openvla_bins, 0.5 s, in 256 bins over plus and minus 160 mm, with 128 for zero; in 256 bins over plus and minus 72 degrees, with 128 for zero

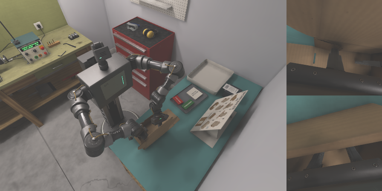R 21 309 1131, 30 41 86, -63 -60 50, 60. L 138 267 1117, 22 94 27, -84 32 -43, 0. Base. Camera 1098, -3 -62 -79

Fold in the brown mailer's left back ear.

128 128 128 128 128 128 140 147 87 159 141 110 149 2 128 128 128
